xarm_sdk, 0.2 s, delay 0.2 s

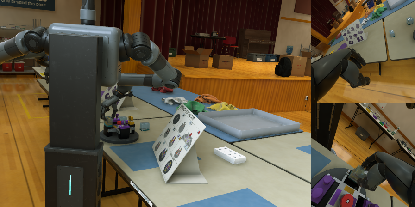R 421 -38 927, 1 0 -100, -52 85 -1, 29, tips 17 25 123, 26 71 124, 6 70 124, -14 43 56. L 587 362 1091, 0 0 -100, -89 46 0, 39, tips 17 -19 124, 26 -74 125, 6 -75 124, -13 -40 66. Base. Camera -1250 -333 1425, 97 2 -23, 3 -100 8
right.set_servo_cartesian([421.2, -37.6, 926.7, -179.7, 0.5, -148.6])
right.set_gripper_position(258)
right.move_thumb(16.7, 24.8, 122.9)
right.move_index(25.7, 70.6, 124.0)
right.move_middle(5.6, 70.4, 123.5)
right.move_ring(-13.6, 43.1, 56.3)
left.set_servo_cartesian([587.5, 361.7, 1090.8, -179.9, 0.0, -117.6])
left.set_gripper_position(344)
left.move_thumb(16.7, -19.2, 123.5)
left.move_index(26.0, -74.5, 124.8)
left.move_middle(5.6, -74.6, 124.4)
left.move_ring(-13.1, -40.1, 66.2)
base.move(0.0, 0.0, 0.0)

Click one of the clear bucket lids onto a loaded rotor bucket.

right.set_servo_cartesian([420.2, -39.2, 932.8, -179.7, -0.2, -148.5])
right.set_gripper_position(131)
right.move_thumb(21.2, 64.1, 106.1)
right.move_index(23.8, 49.5, 117.4)
right.move_middle(5.6, 51.7, 116.9)
right.move_ring(-13.4, 42.7, 56.7)
left.set_servo_cartesian([590.4, 361.8, 1089.4, -180.1, -0.1, -117.6])
left.set_gripper_position(345)
left.move_thumb(16.6, -19.4, 123.5)
left.move_index(25.9, -74.4, 124.8)
left.move_middle(5.6, -75.2, 124.4)
left.move_ring(-13.4, -40.9, 65.5)
